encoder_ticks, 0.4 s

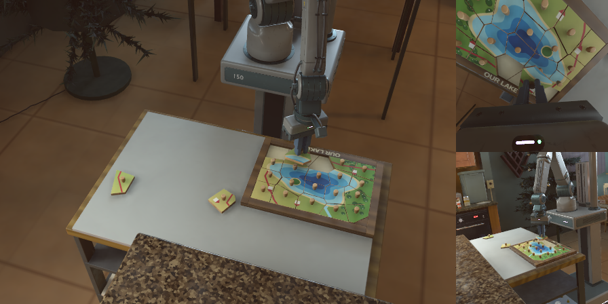R joints -35 31 -7 128 8 21 -18, 402 190 866, 1 -1 -100, 64 -76 1, 11. Torso joints 543. Base. Camera 1380 305 1864, -66 -22 -72, -32 95 0
1645,2399,1969,3502,2141,2291,1840,11,543,0,0,2048

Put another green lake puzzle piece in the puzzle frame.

1563,2446,1995,3465,2118,2279,1861,0,543,0,0,2048
